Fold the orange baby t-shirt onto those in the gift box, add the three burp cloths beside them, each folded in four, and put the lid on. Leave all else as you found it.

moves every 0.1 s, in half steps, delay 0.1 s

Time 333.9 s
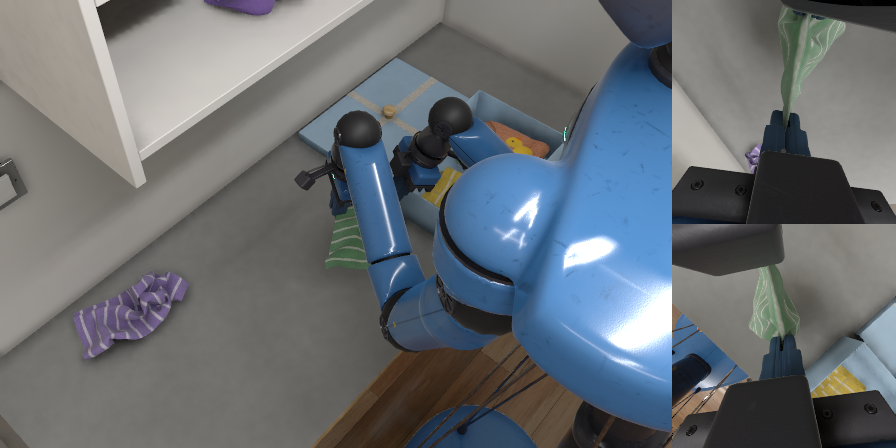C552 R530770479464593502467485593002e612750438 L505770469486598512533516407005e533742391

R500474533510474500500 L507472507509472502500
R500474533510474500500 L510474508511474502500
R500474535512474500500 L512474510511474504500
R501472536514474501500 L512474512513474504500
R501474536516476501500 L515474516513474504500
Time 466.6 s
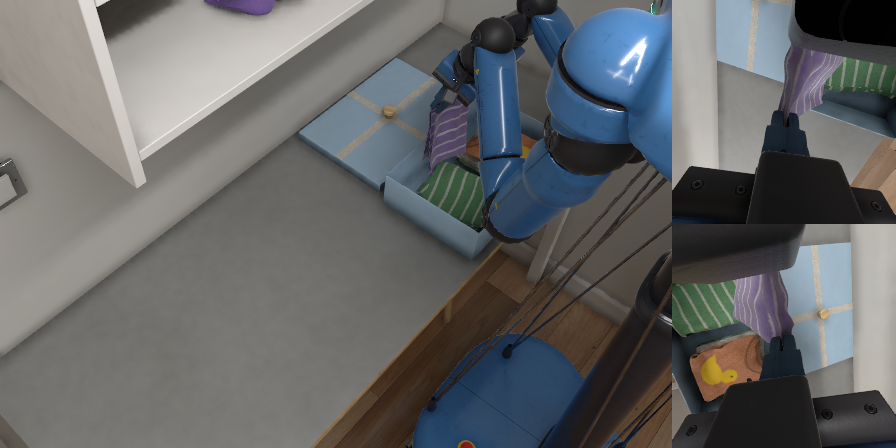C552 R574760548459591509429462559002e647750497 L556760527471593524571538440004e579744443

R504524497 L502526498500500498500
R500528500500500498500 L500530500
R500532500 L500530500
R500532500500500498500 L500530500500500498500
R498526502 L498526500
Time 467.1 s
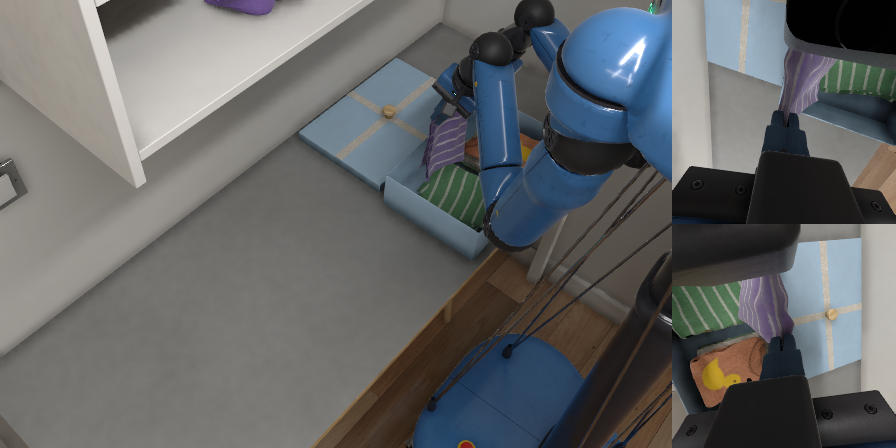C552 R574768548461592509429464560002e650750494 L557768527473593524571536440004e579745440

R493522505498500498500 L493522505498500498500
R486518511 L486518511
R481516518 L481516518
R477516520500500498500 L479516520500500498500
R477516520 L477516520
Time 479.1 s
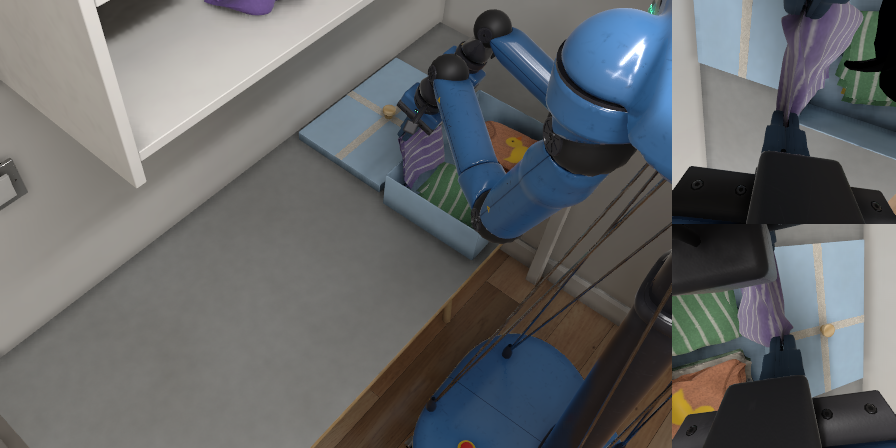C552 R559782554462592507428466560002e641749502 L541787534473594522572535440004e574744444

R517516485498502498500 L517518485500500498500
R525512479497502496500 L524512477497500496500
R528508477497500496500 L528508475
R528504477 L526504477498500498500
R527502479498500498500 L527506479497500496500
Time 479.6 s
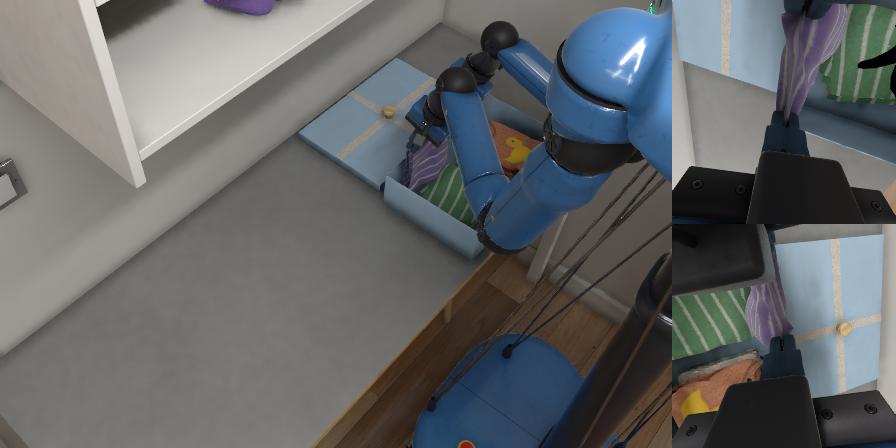C552 R565786549464593505427469561002e647750497 L548791528475595521573532439004e577746438

R527504479497500496500 L527504479497500496500
R527506479497500496500 L527506479
R527506479497500496500 L527506479498500498500
R527506479 L527506479497500496500
R527506479498500498500 L527508479497500496500
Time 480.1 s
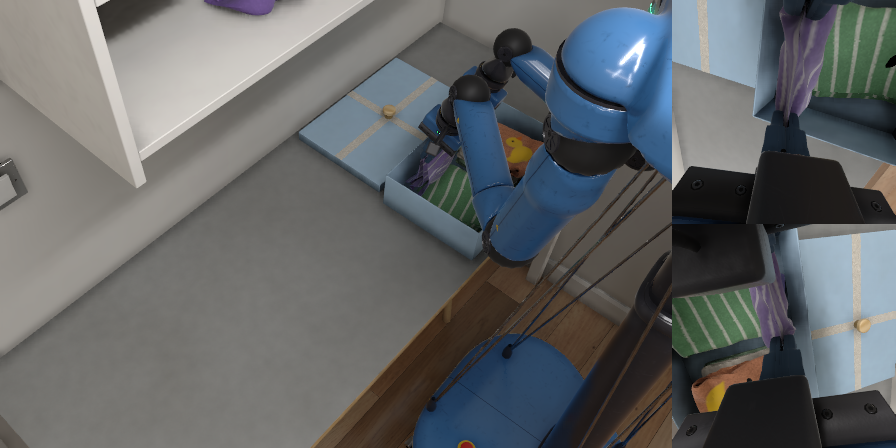C552 R572787543467594503427472562002e653750492 L555793522478596519573529438004e579748433

R527508479497500496500 L527508481497500496500
R527510481497498496500 L527510481497500496500
R527512481497498496500 L525512479497500496500
R525512481497500496500 L525510481497500496500
R525512481 L525512481
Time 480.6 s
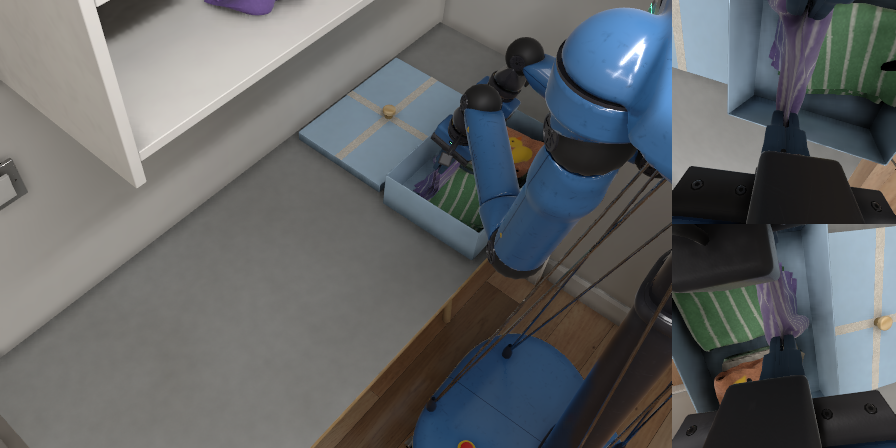C552 R579790538469595501426475562002e657750488 L562795517481597517574525438004e580748429

R525512483498500498500 L525514481498500498500
R527516483497500496500 L525514483497500496500
R525518483497500496500 L525516483495500497500
R523518483497500496500 L523518483
R523518483497500496500 L523520483497500496500
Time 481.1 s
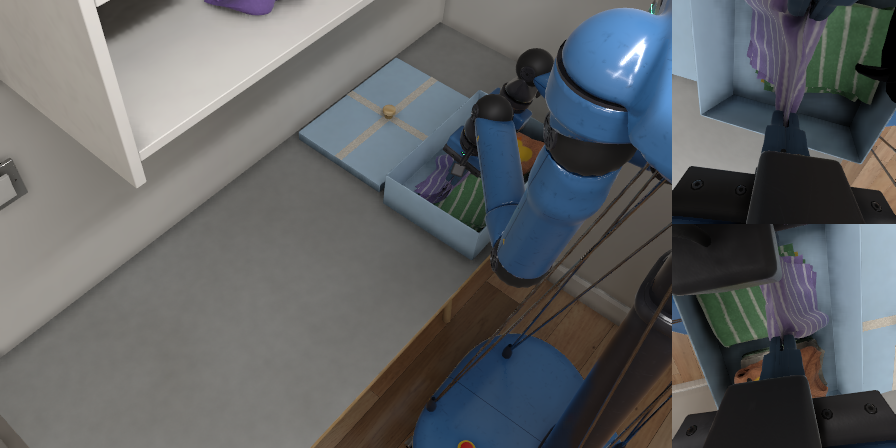C552 R587795533472596499425479563002e664749483 L569800512483598514575522437004e581749425

R524520485497500496500 L521520484
R522522486 L522520486497500496500
R522522486497500496500 L522522486497498496500
R522522488497500496500 L520522488497500496500
R520526488497500496500 L520522488497500496500
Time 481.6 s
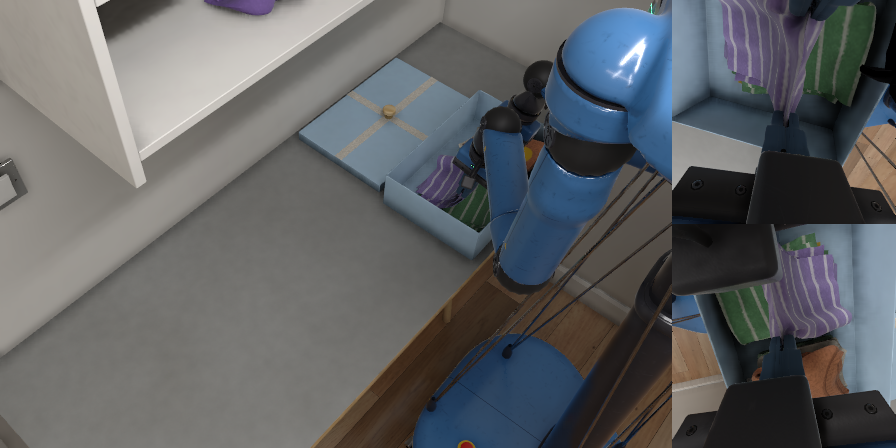C552 R593801529475597496425483563002e668747479 L575806508486598512575518437004e582750422

R520526488497500496500 L518524489497500496500
R519526490497500496500 L519526490497500496500
R519526490497500496500 L519526490497500496500
R519528490497500496500 L518526489497500496500
R517528491497500496500 L517526491497500494500
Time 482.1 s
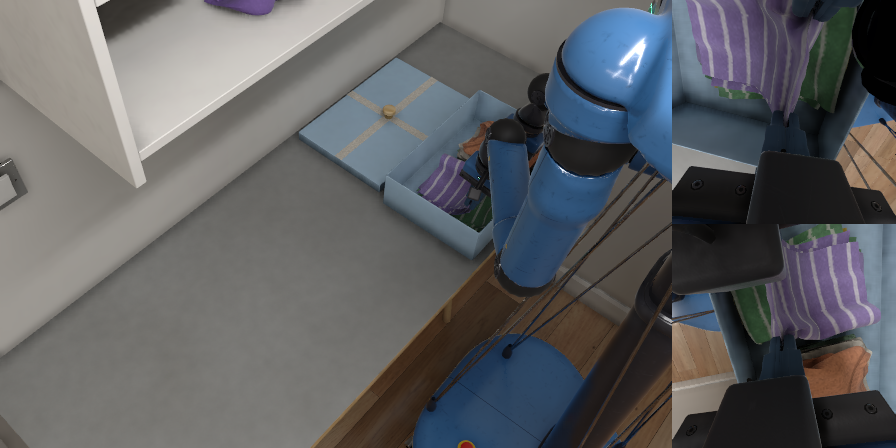C552 R598808526478597494424487564002e670746476 L580813506489599509576514436004e582750421

R515528493497500496500 L515526493
R515528493497500496500 L513526494497500496500
R513526495498500498500 L513526494
R512524498 L509522496
R508520499 L508516499
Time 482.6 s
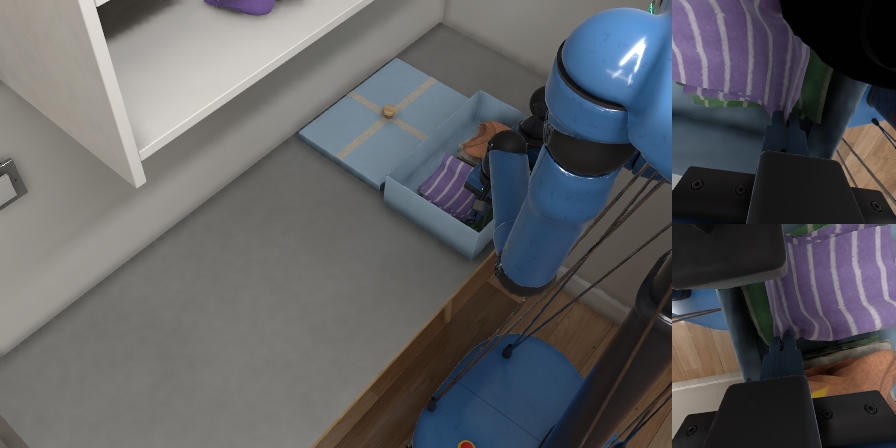C552 R601815525480598492424490564002e670746475 L584820504492599507576511436004e582750421

R506514499 L506512499
R504506499
hold
R500500500 L500500500
hold
R500500500500500500522 L500500500498500500520
hold
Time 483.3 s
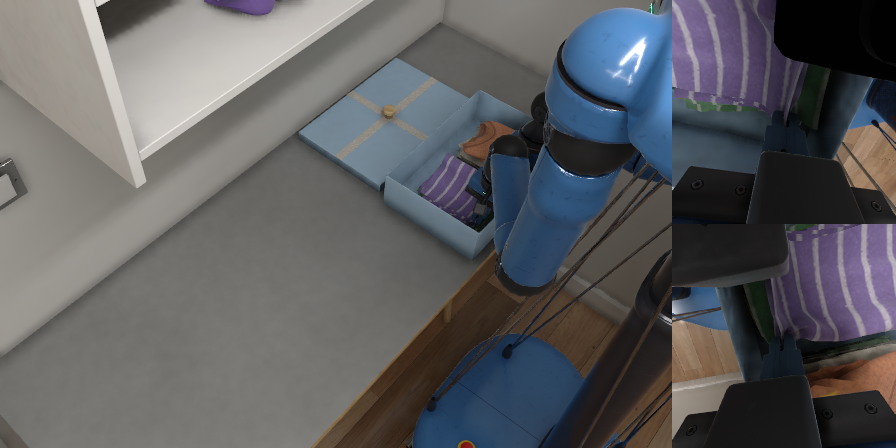C552 R602818525480598492424490564002e671746475 L585822504492599508576511436004e583750421

R502498498 L502498500500500500500
R504498497 L504498497
hold
R502498498 L502500498
R502498498 L502498498
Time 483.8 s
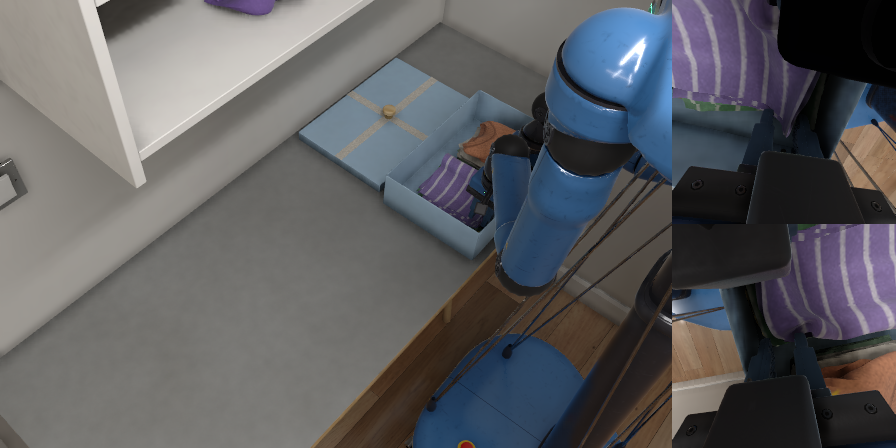C552 R603818524480598492424490564024e671746474 L585822504492599507576511436024e583750421

hold
L502500500
hold
hold
hold
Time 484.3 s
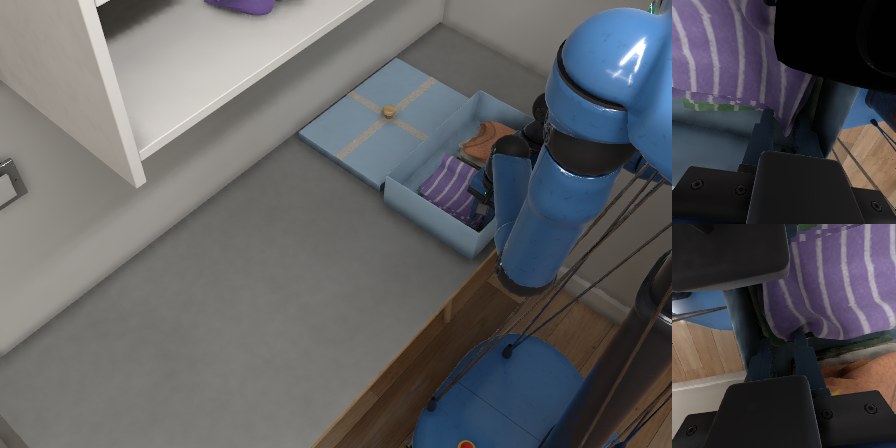C552 R603818524480598492424490564024e671746474 L586822503492599507576511436024e583750421

hold
R500490500 L500490500
R502480502502502498500 L500478500
R502472502 L498470498
R502466502504502497500 L498464498
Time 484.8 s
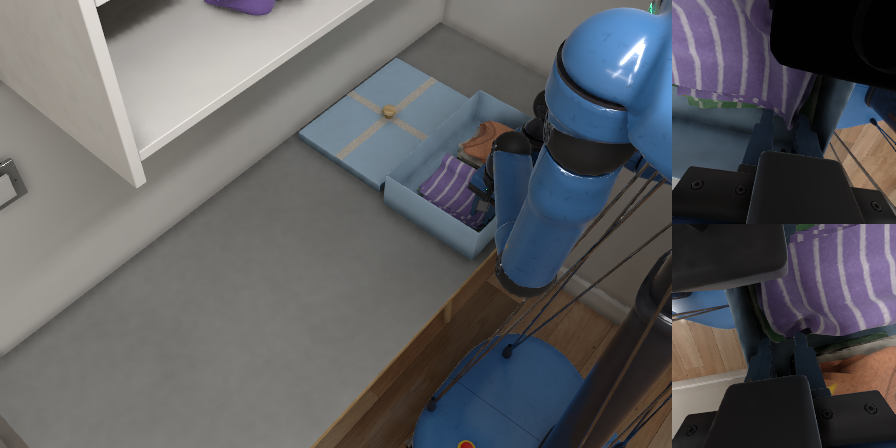C552 R603814524481598493424490565024e672745474 L585818503492599507576511436024e583750420

R503460504504502497500 L498458498
R501458504504500497500 L495454497
R499458506505500495500 L489452496
R496458509507500495500 L485452495500500502500
R494458513508500497500 L480454491
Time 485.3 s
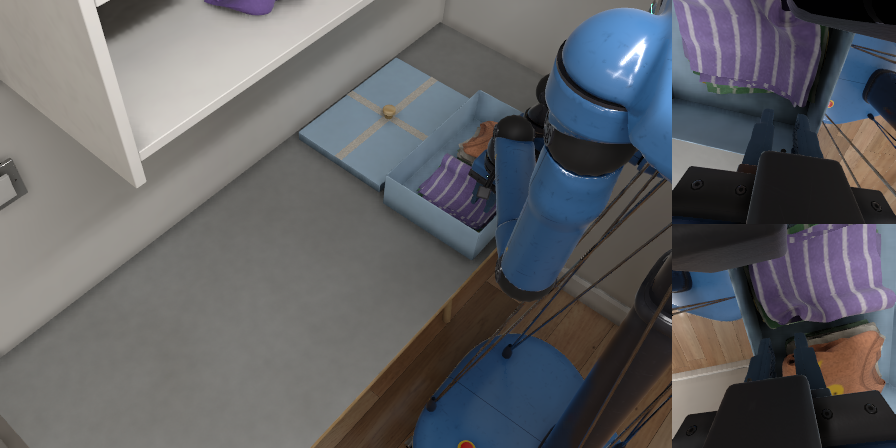C552 R603803526484599498425489565024e673745475 L583805502491599508576512436024e582750419

R493462516508500497500 L475456488502500502500
R491468516506500497500 L475462488503500504500
R490472514506500497500 L475466486
R490474514 L473468487501500504500
R489476516504500497500 L473470485503500504500
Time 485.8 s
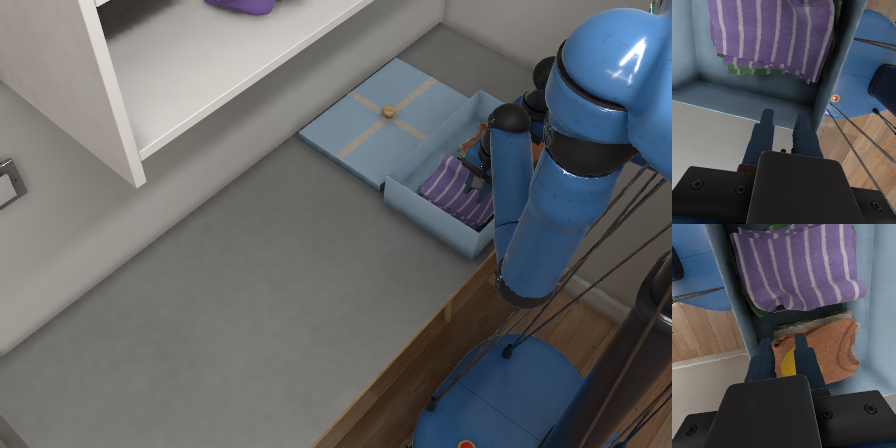C552 R601794530487599503424488564024e670747478 L576794499489599509576514436024e582750415

R489478518504500497500 L470474481503500504500
R487478517504500497500 L468474479
R485478519504500499500 L468474479503500504500
R485480519504500499500 L467476476503500504500
R486482521 L465478474503500504500
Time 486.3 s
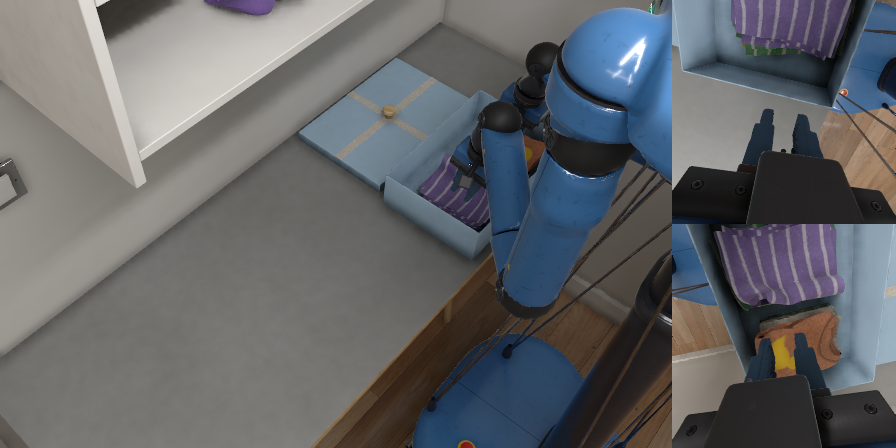C552 R597788535488599507424486564024e665748483 L568787493486598512575518437024e582750409

R484484521502500498500 L462480472503500504500
R482488524 L460482471503500504500
R480490524502500500500 L458484471503500506500
R482492522502500500500 L460488471
R483494519 L464490472501500504500
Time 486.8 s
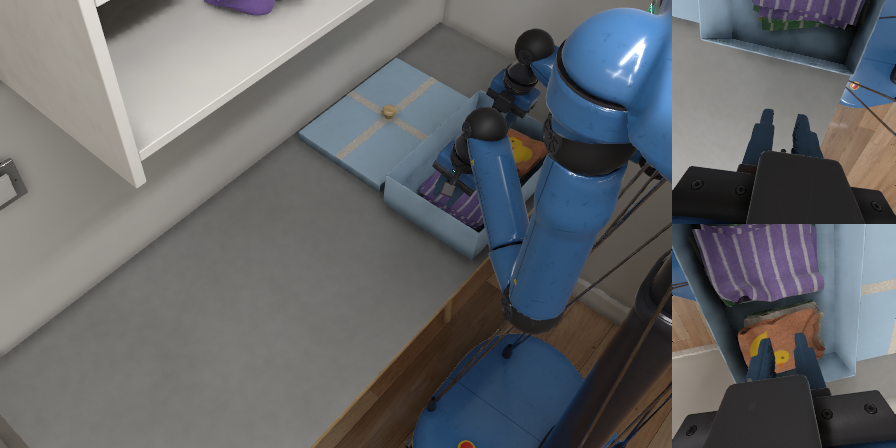C552 R593785541489599508424486563024e659750487 L558783486483598515575522437024e583750404

R485496517 L471494477501500504500
R490498512 L479496484
R495498507 L488498490
hold
hold
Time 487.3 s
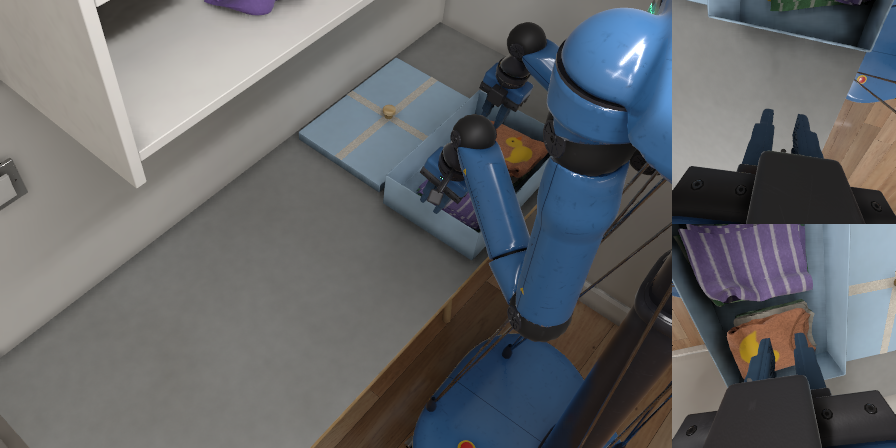C552 R590784544489599508424486563024e655750491 L552781481482597515574524437024e585750400

L500500500
R498500500502500500534 L498500498
R489498508 L489498496502498502500
R481496518500500498500 L480494491
R471494528498500498500 L469492485502500502500
R462492536498502498500 L458492483503500504500
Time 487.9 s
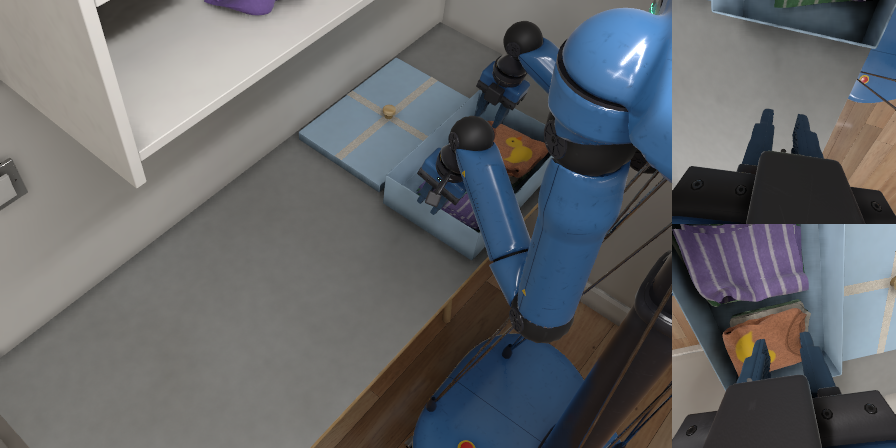C552 R587784547490599509424487563049e650750494 L549781480481597516574525438024e586749399

R457490541498502498500 L452490480503500506500
R453490545497500496500 L449488477503500506500
R451490546497500496500 L449488475503500504500
R451488546 L447488475503500504500
R451488546498500498500 L447488475503500506500
